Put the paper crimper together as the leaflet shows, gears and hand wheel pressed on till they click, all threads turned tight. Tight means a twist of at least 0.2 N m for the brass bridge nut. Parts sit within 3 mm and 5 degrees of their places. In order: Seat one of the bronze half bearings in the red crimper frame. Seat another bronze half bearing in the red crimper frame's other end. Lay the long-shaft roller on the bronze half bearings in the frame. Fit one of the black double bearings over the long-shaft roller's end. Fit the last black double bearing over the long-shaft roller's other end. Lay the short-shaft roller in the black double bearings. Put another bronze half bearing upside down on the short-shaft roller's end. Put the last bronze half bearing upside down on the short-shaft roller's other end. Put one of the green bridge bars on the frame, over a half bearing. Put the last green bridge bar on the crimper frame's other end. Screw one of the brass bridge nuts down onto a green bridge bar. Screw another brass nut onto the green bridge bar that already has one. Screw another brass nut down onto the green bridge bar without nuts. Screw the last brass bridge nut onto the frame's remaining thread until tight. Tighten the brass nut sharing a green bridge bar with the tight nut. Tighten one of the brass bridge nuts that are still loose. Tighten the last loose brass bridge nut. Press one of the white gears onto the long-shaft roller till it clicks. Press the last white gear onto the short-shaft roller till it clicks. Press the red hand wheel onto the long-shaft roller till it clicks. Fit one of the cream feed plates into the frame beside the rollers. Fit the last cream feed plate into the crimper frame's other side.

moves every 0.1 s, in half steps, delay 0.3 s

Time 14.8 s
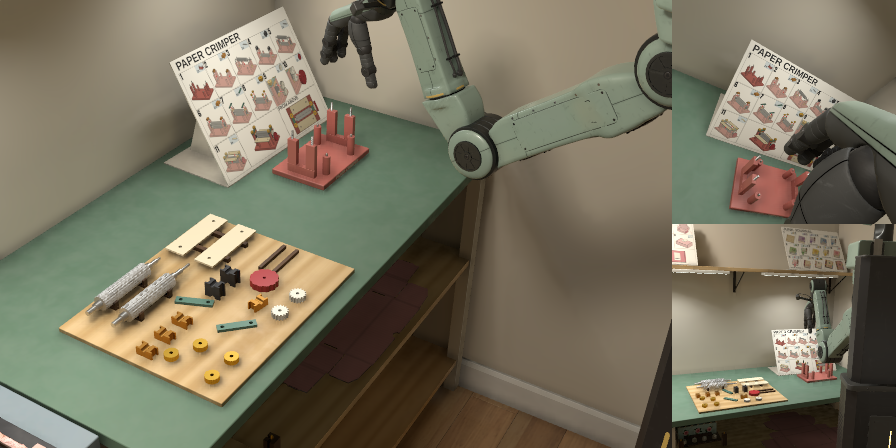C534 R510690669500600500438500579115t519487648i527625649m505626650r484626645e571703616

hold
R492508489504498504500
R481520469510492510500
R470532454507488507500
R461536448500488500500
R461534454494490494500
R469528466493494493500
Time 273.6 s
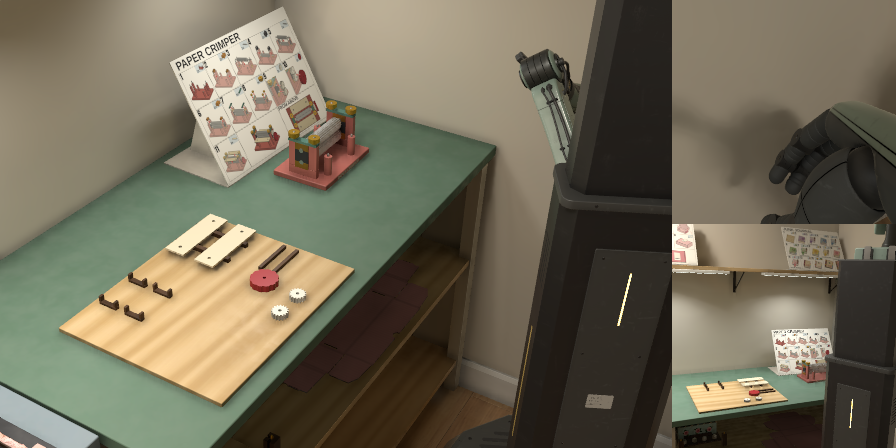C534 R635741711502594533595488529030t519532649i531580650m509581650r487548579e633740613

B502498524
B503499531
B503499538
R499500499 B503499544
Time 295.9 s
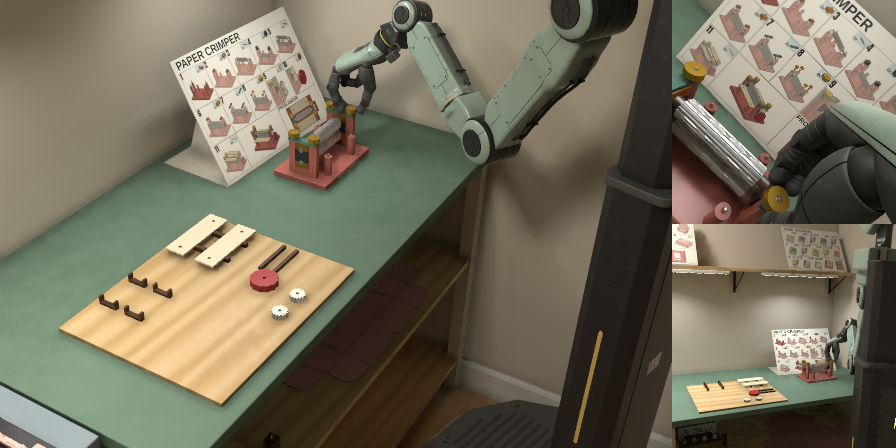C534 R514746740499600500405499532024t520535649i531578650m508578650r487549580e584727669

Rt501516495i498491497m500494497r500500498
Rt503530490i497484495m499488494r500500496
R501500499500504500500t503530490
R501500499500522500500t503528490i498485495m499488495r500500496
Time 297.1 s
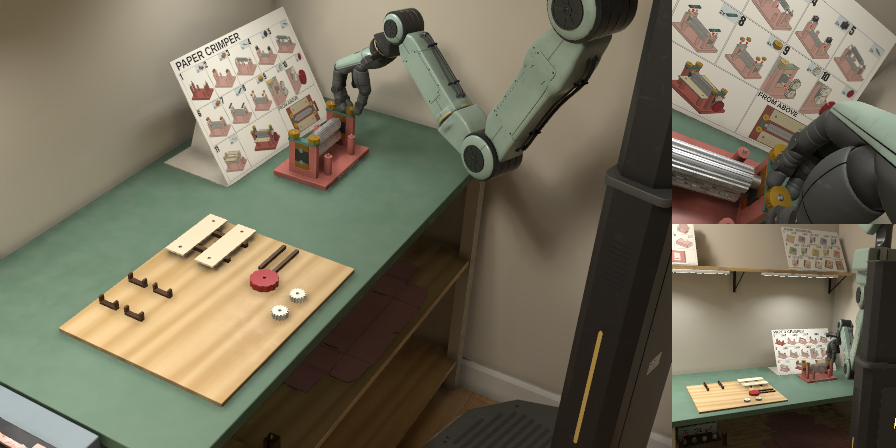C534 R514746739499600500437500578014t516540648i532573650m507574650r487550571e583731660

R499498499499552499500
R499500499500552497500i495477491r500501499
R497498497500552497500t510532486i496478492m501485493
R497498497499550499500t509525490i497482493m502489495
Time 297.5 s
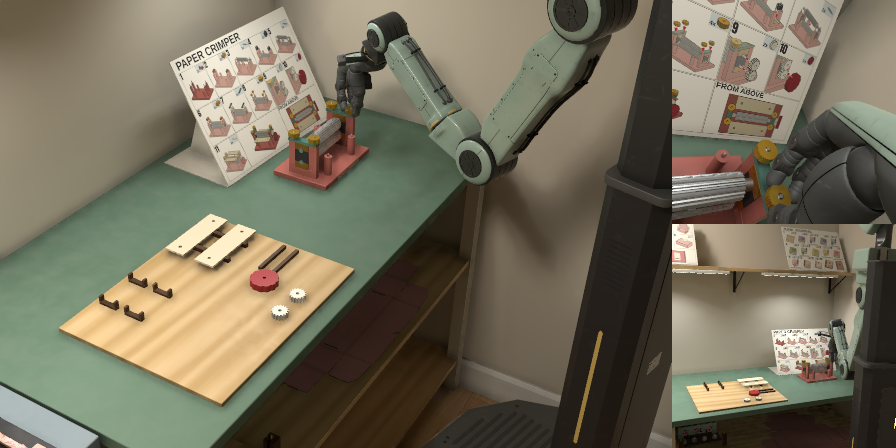C534 R514746739499600500468500595012t516542648i531574650m506571649r487551568e581731657

R497498500500548500500t510528489i496480493m502487494
R499498499501530499500t510531487i496478492m501485493
R497498497500508497500t508526490i497483494m500488494
R497498500499490499500t503509497i499494498m499496498
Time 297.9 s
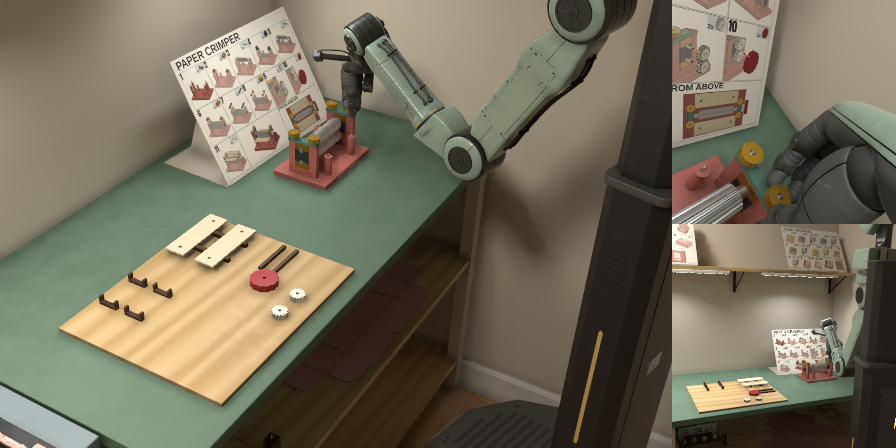C534 R514746739499600500511500599013t516541648i531574650m508572649r487551567e573728657

R499498501499478501500t500499500i499500500m499500500
R499498501499470501500i499501500m499501500
R500500503500468500500i499501500m500501500
R500500503500472500500t500500499i500501500m500501500
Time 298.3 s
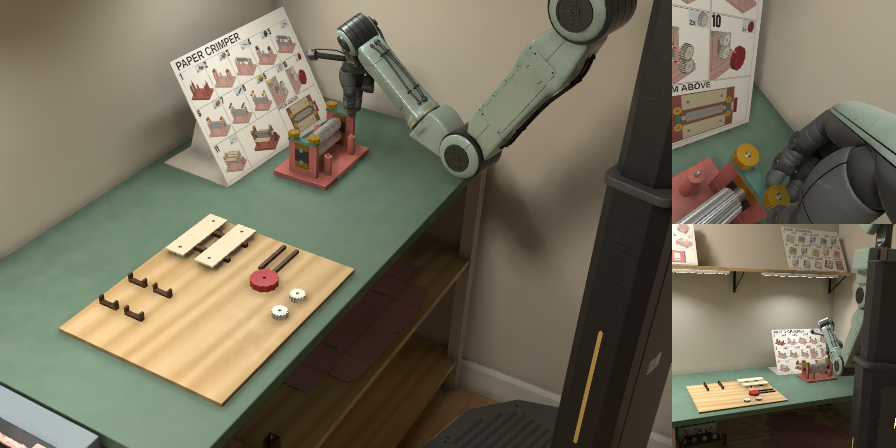C534 R514746739500600500507500600015t516539648i532575650m507572649r487551567e573728657

R500500503500476500500t500499500i500503500m500503500
R499500501500474500500t501494500i500506500m501507500r500499503
R500500500500470500500t502494500i500504499m501508500r500497507
R503500500500452500500t503494500i499502499m501504500r500497509
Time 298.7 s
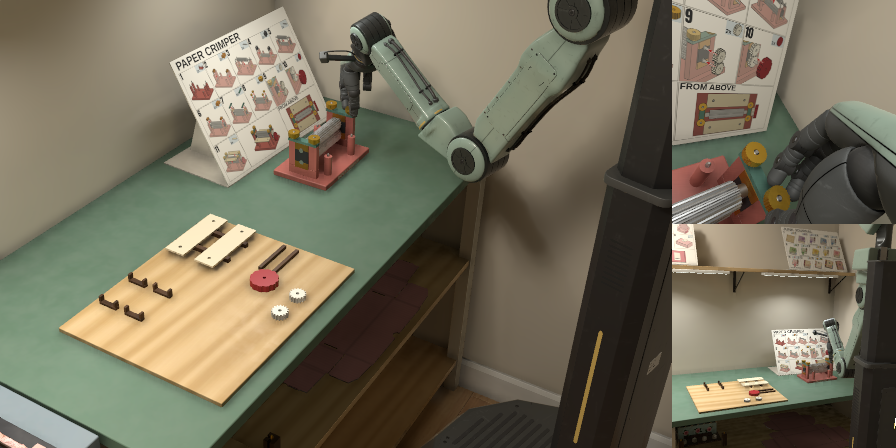C534 R514746739500600500487500599019t516537648i531576651m507574650r487551567e576729657

R501500501499432501500t502499500r500498508
R501500501499426501500r500500505
R501500501499424501500r500500503
R501500501499424501500
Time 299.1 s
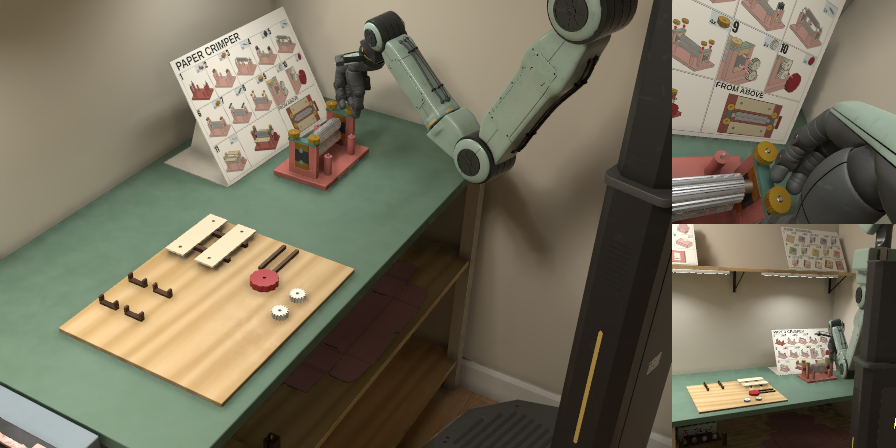C534 R514746739501600500457500590031t519530648i531581650m508581649r487548575e580730658

R501498501499426501500r500500501
R500500500499438501500i500499500
R500500500499466501500
Rt500501500m500499500
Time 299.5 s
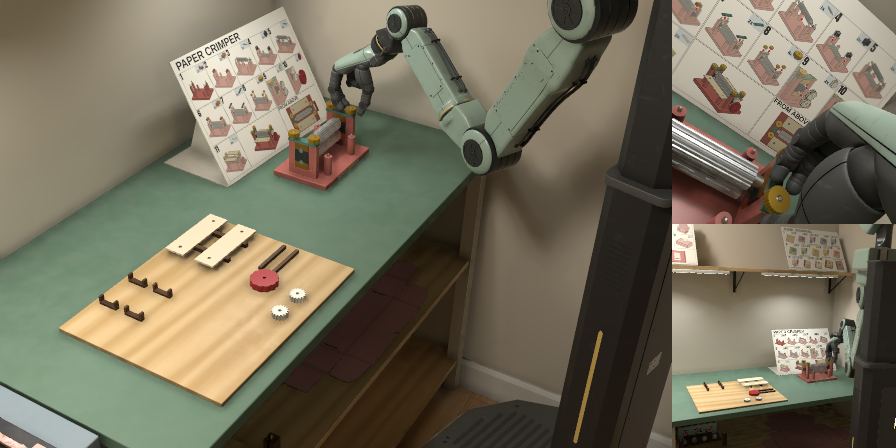C534 R514746740501600500411500546030t519532648i530581650m508580649r487548579e584728666

Rt500504500i500496500m500496500
R500500500500500500500
Ri500496500
Rt500503500i500496500m500496500
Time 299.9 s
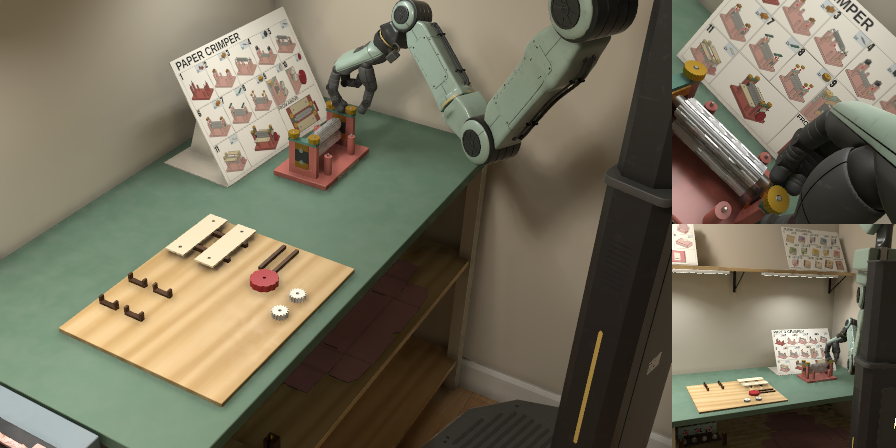C534 R514746740500600500405500532028t519532648i530580650m508579649r487548579e584727669

Ri500496500
Rt500503500i500501500m500496500
Rt500498500m500496500
Rt501509498i499494499m500497499r500500499
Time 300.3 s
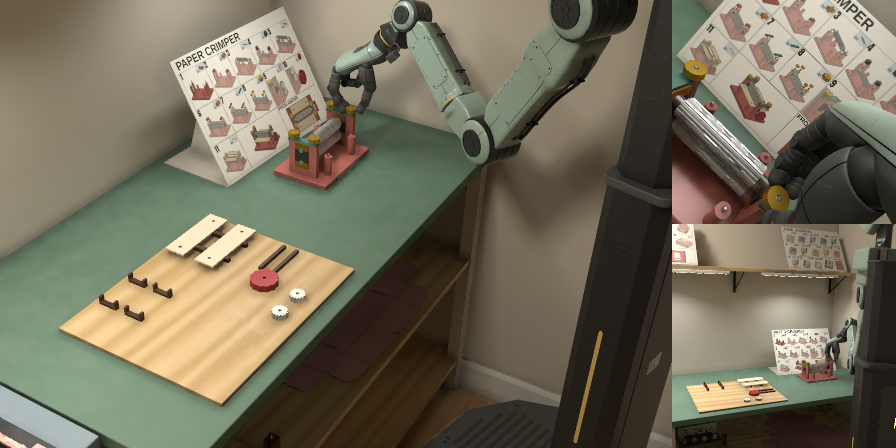C534 R514746740500600500405500532020t519536648i531575650m508574649r487548579e584727669

Rt502523493i498487497m500491496r500500497
Ri498487496m500490495r500500496
Rt502525491i498487495m500489494
R499500499500506500500t503525491i498486495r500500497
R500500497500526500500m499489495r500500497
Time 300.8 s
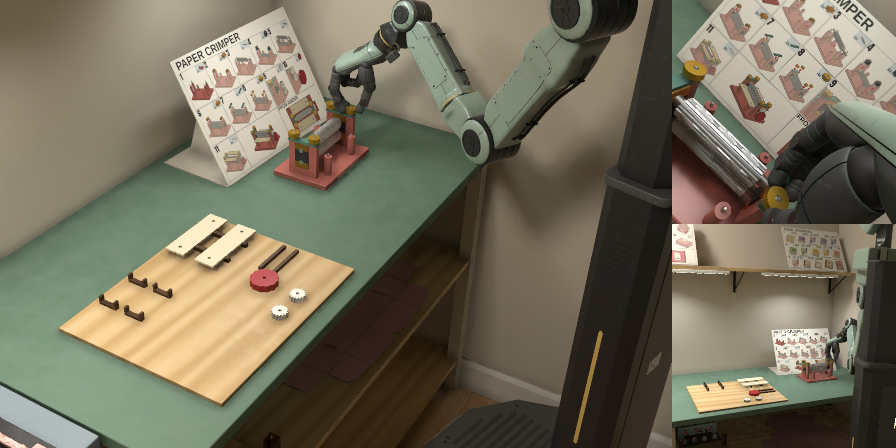C534 R514746740500600500405500532017t520538648i530574650m508572649r487548578e584727669

R501500496500544500500t503528489i498485495m499488495r500500497
R501500496500552500500t504531487i498483494m499485493r500501497
R501500496500552500500t507534485i497482493m499482491r500501497
R501500496501552499500r500501497
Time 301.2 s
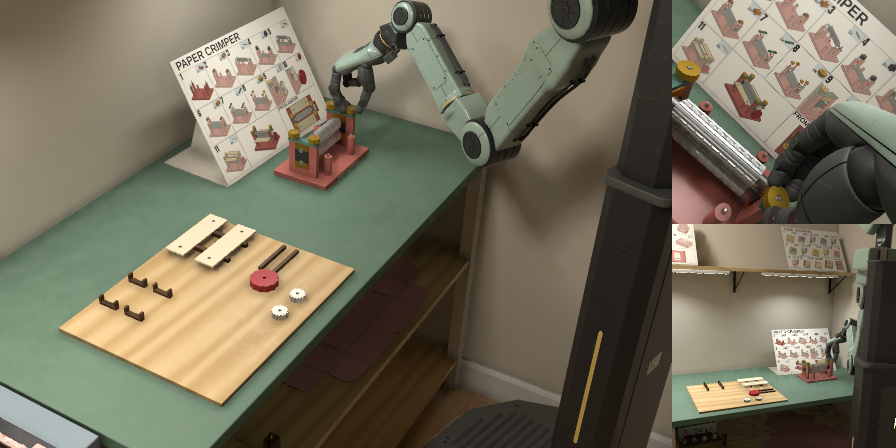C534 R514746740500600500410500544015t518539648i531574650m508573649r487548573e584729665

R501500496501552499500t511533486r500501497
R500500497500552500500i496482493m499481491
R500500497499552499500
R500500497500554497500t514532486r500502499
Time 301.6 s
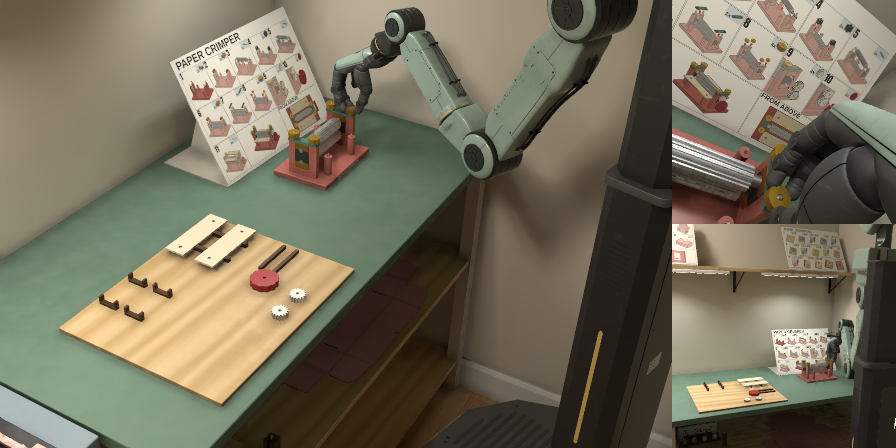C534 R514746739500600500434500575013t513542647i532573649m508574649r487550570e583731659

R499500496501554499500
R499500496500554500500t516532486m498480490
R499500496499554499500
R499500499499554499500t518532486i494482493m497479490
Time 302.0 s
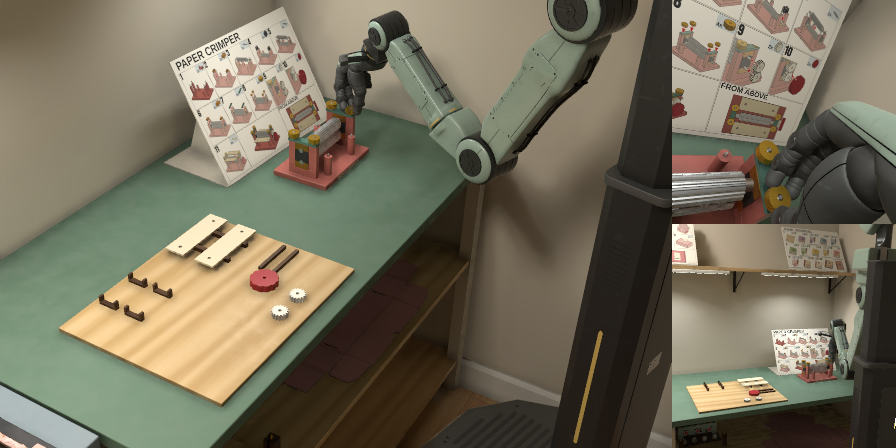C534 R514746739500600500469500595012t512542647i533572649m509574649r487551568e579730657

R496500496499546499500
R493498496501526499500t519532486i495479492m498485493
R493498496501504499500t514521493i497485495m500492496
R490498498500486500500t503504499i500495498m501505502
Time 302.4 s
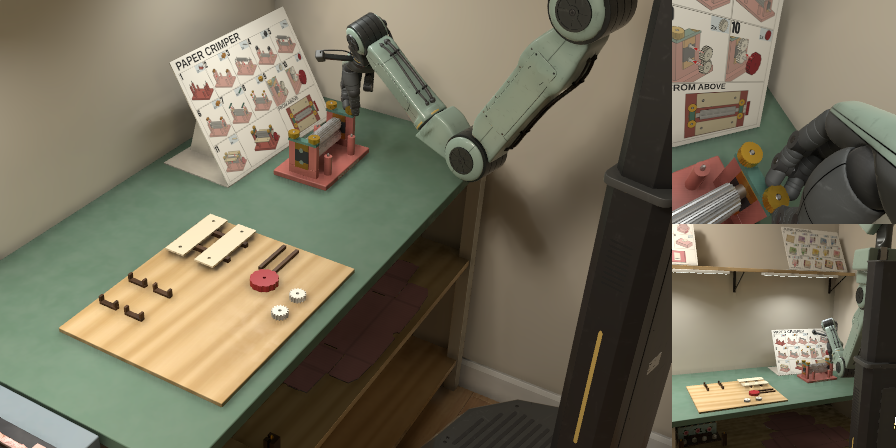C534 R514746739499600500508500600010t512543646i532574650m508569648r487552568e573728658

R490500501499476499500t498497500i500498499m501510505
R490502504500470500500m501511505
R491502503499468501500t499497500i500498499
R493504504499472501500m501511505
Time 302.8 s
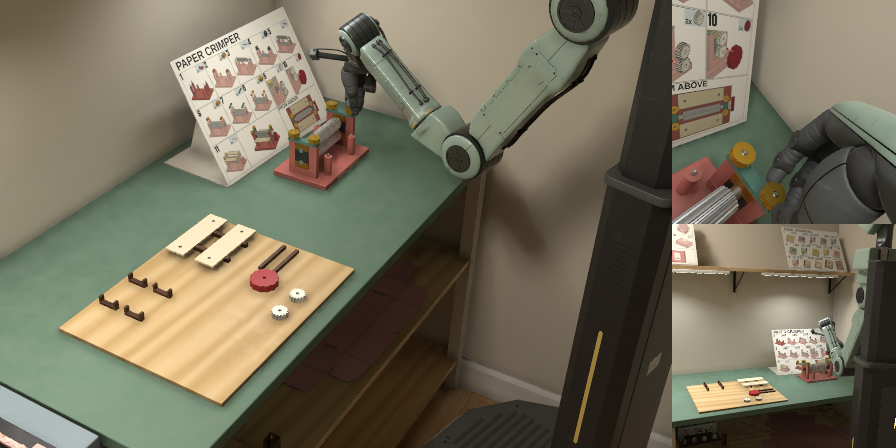C534 R515746739500600500508500600006t513544646i533578651m507560643r487552568e574728657

R493504504500474500500t500496500i499501499m501514505
R492504500500472500500t503493501i499504499m501520506r500498504
R492506500499464501500t505493502i498505500m501522507r500497507
R499502501499446501500t506495502i499502500m501513503r500497508
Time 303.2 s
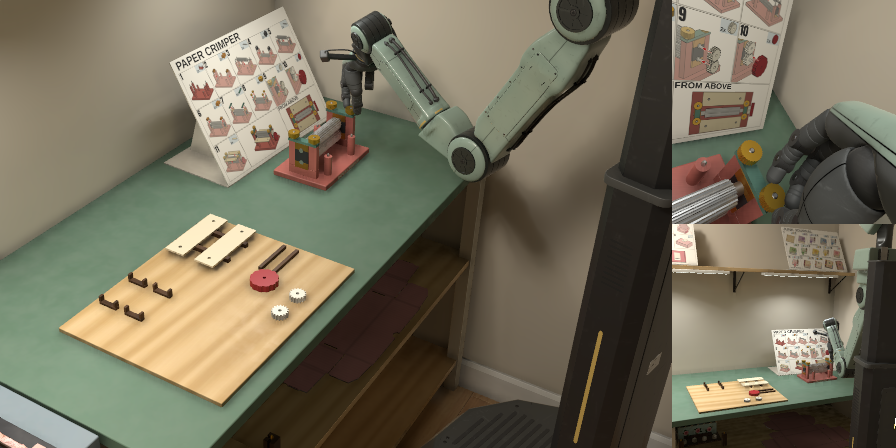C534 R515745739500600500487500599010t512541646i533577650m507563644r487552568e577729657

R501498501500430503500t504497502m500501501r500499507
R503498500500424503500m500495499r500499505
R501500501500424500500t502499500
R500500503500426500500t501500500m500497499r500500502
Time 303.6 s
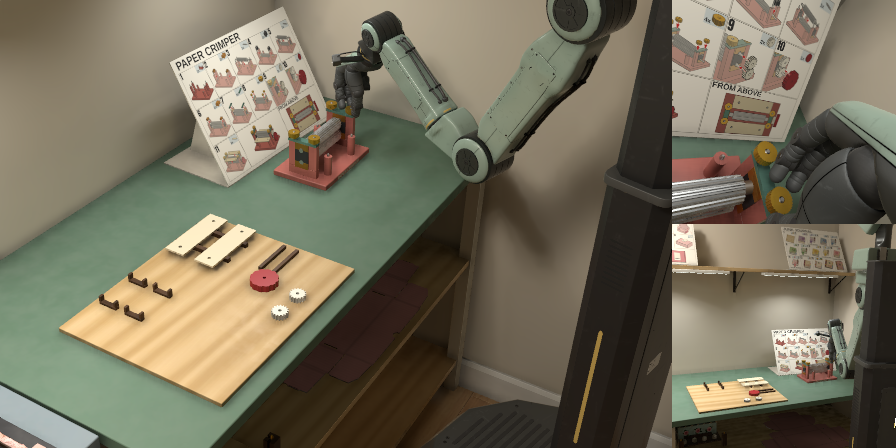C534 R513746739501600500454501589032t517533648i531581650m508586651r487549575e581730659

R500498503499426501500
R501498501499442501500
R500500500499472501500
hold
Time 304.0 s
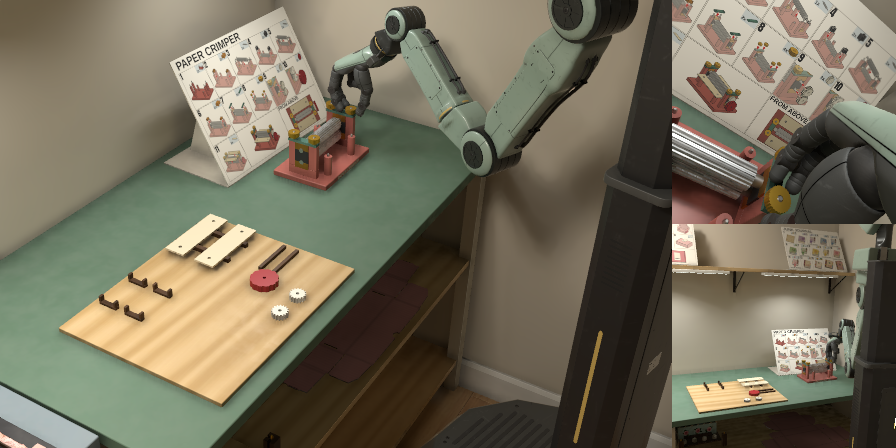C534 R514746740501600500413501550029t519532648i531581650m508580650r487548579e584728667

Rm500501501
R501502499500500500500
hold
R500502500
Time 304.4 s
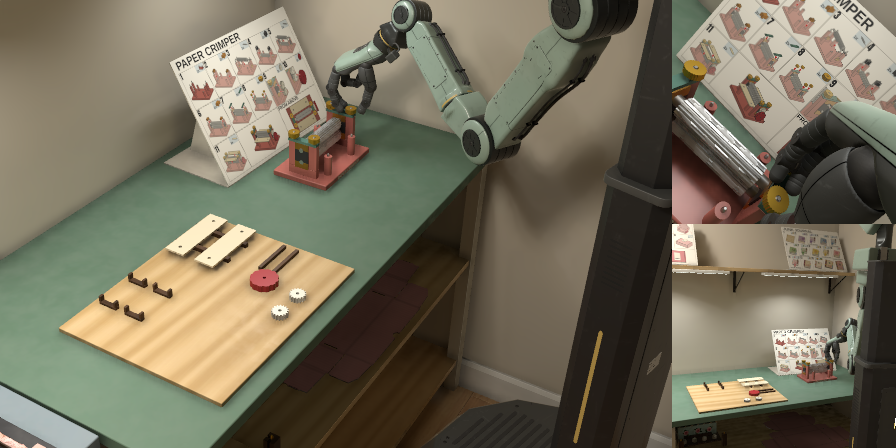C534 R514746740500600500405500532029t519532649i531581650m508579649r487549580e584727669

Rt500503500i500498500m500497500
Rt500505500i500496500m500495500
Rm500495500
Rt500504500i500496500m500494500
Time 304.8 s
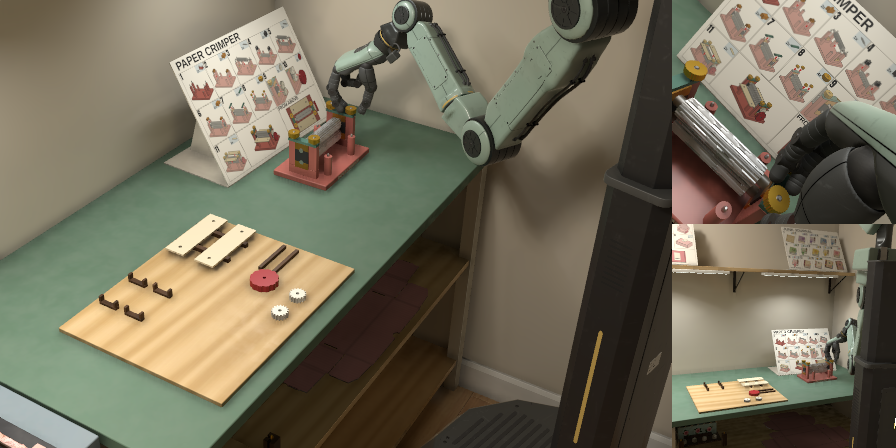C534 R514746740500600500405500532029t519532649i531581650m508580650r487549580e584727669

R500500500499510499500t500501500i500496500m500495500
R501500499499530499500t500499500m500499500
R503500497500546500500m500500499
R501500496501552501500t501514496i498495498m500492496r500500499
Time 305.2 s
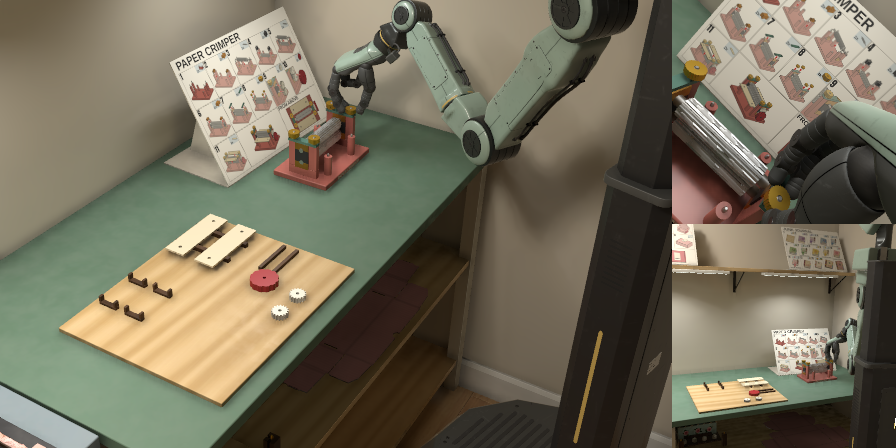C534 R514746740500600500406500533020t519537649i531576650m508574650r487549580e584727668

R501500496500552500500t503528490i497488496m499484493r500500496
R501500496501552499500t505539483i497482493m499478490
R501498499501552499500t506536484m498477489r500500496
R501498499501552499500r500500497
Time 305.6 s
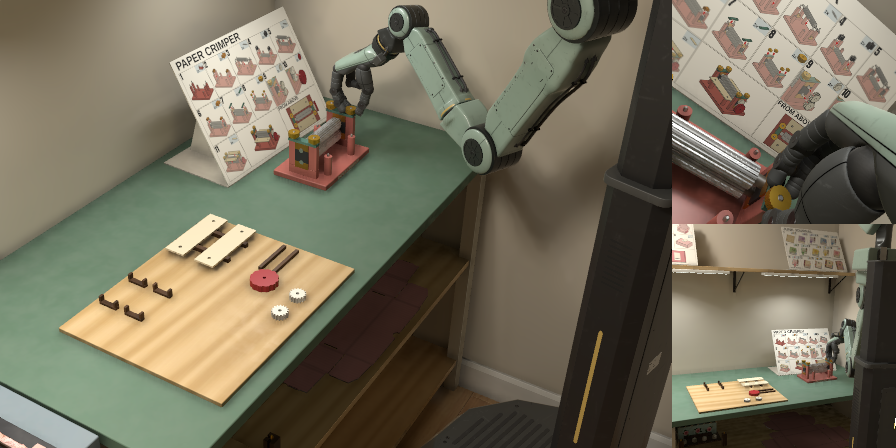C534 R514746739500600499422500563017t519539648i531574649m508576650r487549579e584730662

R501498499501554499500r500500497
R500498500500554500500t510534485r500500497
R497498500500552500500i495482493m502482491r500501497
R499498499500552497500
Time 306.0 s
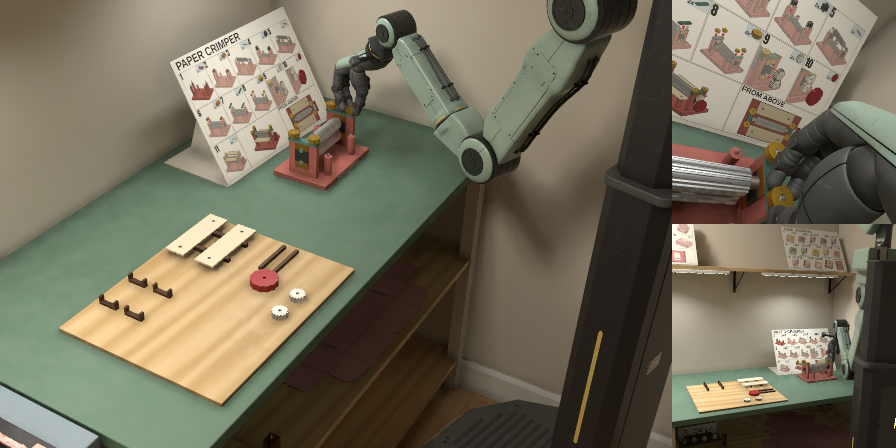C534 R514746739500600500448500585013t515542647i532572649m506575650r487549575e582731658

R499498499500552497500t514533486r500501497
R497498497500552500500
R494496497500542500500i496479492m500486494r500501498
R492498497t516533486r500501498
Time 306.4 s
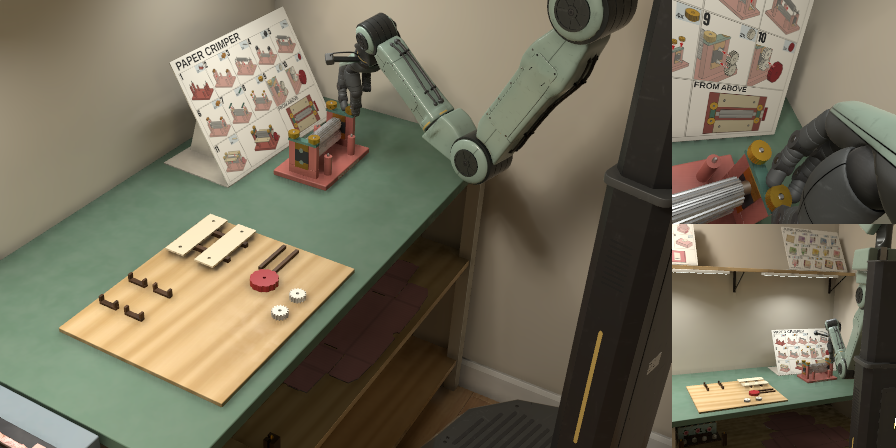C534 R514746739500600500486500599012t512542646i532574649m506573649r487549571e577730657

R492498497499500499500t510519494i497488496m500493497r500501499
R490496498500484500500t501501500i500498500m500503501r500499501
R490498501500472500500t499498500i500499500m500505501
R491498503500468500500i500499500m500505501
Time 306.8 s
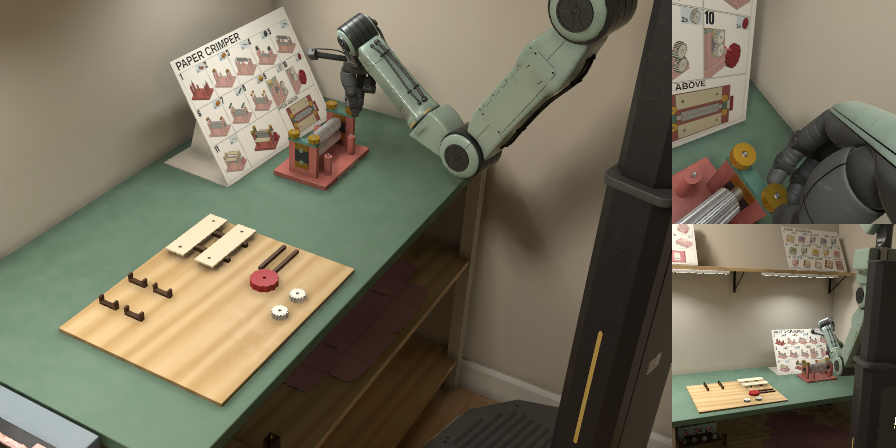C534 R515746739500600500515500599007t512544646i532575650m507564647r487551568e572728658

R491498503499468501500t500499500i499499499
R493500501499470501500t500499500i499500499m500504501
R496500501500472500500t501496500i500504499m500505500
R497498500500472500500t505492501i500506500m501509501r500499505
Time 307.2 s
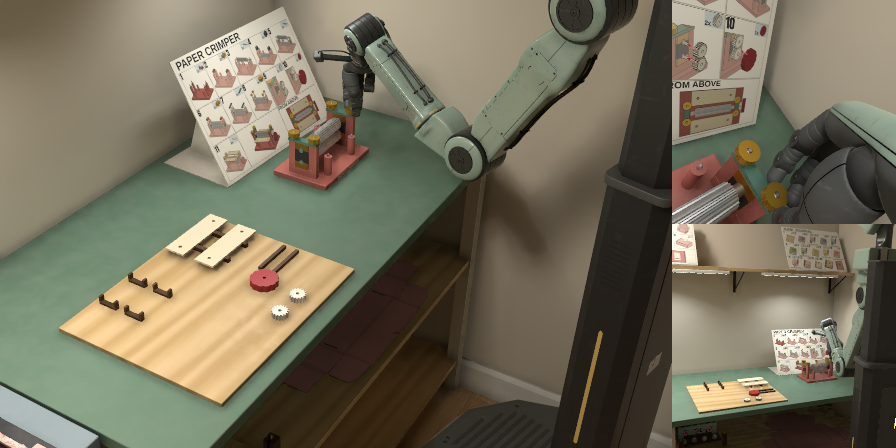C534 R514746739500600500496500600013t511541647i532577650m507570648r487550569e576729657

R497500500499462501500t509491501m502510501r500499507
R500502500499442501500i499501500m502507501r500499507
R501500501501428501500t504498501m501502501r500500506
R503498503501424501500i499498500m500499500
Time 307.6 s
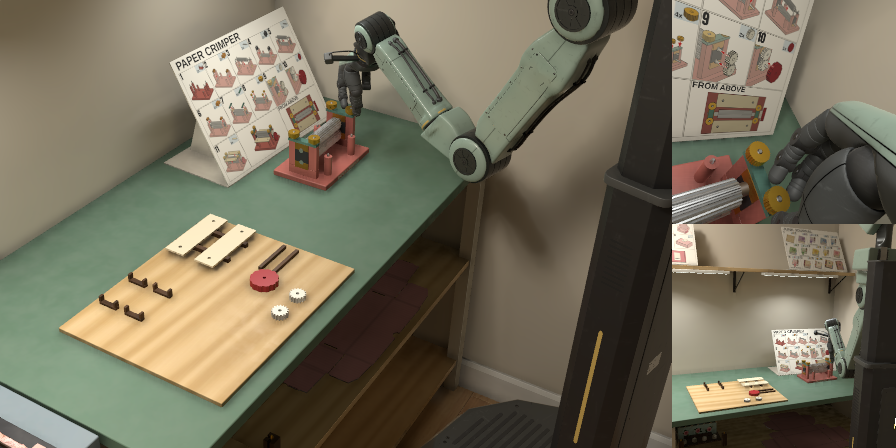C534 R514746739501600500478500598022t512537647i532580649m507575649r487549570e578730657

R501500501499424501500
R500500500499424501500t500501500r500500501
R501498501499426501500
R500498503499448501500
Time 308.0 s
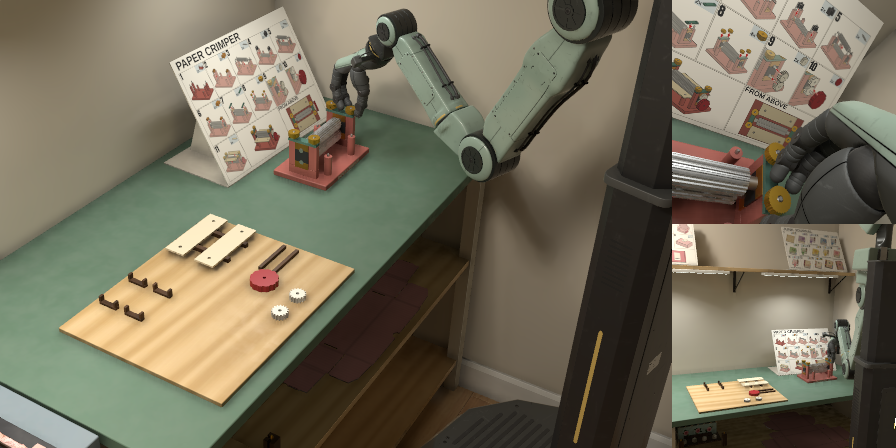C534 R514746740501600500429500570031t519531649i531581650m508581650r487548579e583730662

R500502500499478501500i500501500
Rt500503500i500498500m500498500
Rt500505500i500496500m500496500
hold
